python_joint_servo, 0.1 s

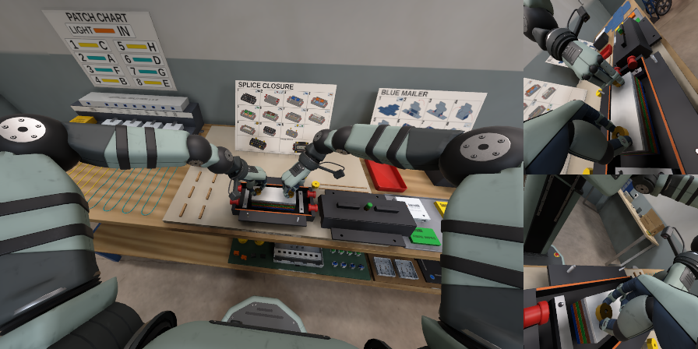R joints 122 16 38 84 8 -60 -113, 480 -55 95, -1 0 -100, -52 85 0, 6, tips 4 27 103, 16 53 105, 6 38 53, -9 36 47. L joints 125 33 51 113 27 -4 -65, 483 60 96, 1 0 -100, -55 84 -1, 8, tips 22 -25 104, 13 -52 105, 6 -38 53, -8 -36 47. Torso joints 672. Base. Head 6 49. Camera 134 9 582, 65 7 -76, 10 -99 0
right.servo_j([2.130, 0.279, 0.657, 1.469, 0.139, -1.042, -1.965])
right.gripper.move(0.006)
right.move_thumb(0.004, 0.027, 0.103)
right.move_index(0.016, 0.053, 0.105)
right.move_middle(0.006, 0.038, 0.053)
right.move_ring(-0.009, 0.036, 0.047)
left.servo_j([2.179, 0.579, 0.886, 1.974, 0.463, -0.078, -1.134])
left.gripper.move(0.008)
left.move_thumb(0.022, -0.025, 0.104)
left.move_index(0.013, -0.052, 0.105)
left.move_middle(0.006, -0.038, 0.053)
left.move_ring(-0.008, -0.036, 0.047)
torso.move(0.672)
base.move(0.000, 0.000, 0.000)
head.move(0.103, 0.851)

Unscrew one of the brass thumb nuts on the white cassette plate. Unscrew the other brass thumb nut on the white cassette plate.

right.servo_j([2.129, 0.253, 0.646, 1.442, 0.124, -1.077, -1.997])
right.gripper.move(0.000)
right.move_thumb(0.016, 0.047, 0.096)
right.move_index(0.017, 0.033, 0.097)
left.servo_j([2.186, 0.576, 0.888, 1.992, 0.481, -0.047, -1.072])
left.gripper.move(0.000)
left.move_thumb(0.019, -0.045, 0.097)
left.move_index(0.017, -0.031, 0.097)
